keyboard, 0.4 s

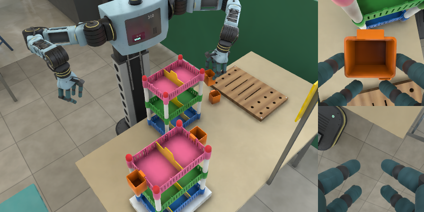R -418 818 823, 0 100 0, -40 1 -92, 23, tips 19 -20 131, 19 20 131, -19 20 131, -19 -20 131. L 231 889 1028, -23 97 -11, -40 1 92, 51, tips 18 32 131, 19 -35 131, -19 -18 129, -19 18 129. Base. Camera 1144, -4 74 68, 100 5 0

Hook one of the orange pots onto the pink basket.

L> a49 r89 w22 q11 x16 thumb 0 -6 -1 index 0 7 -2 middle 0 7 -2 ring 0 -7 -2
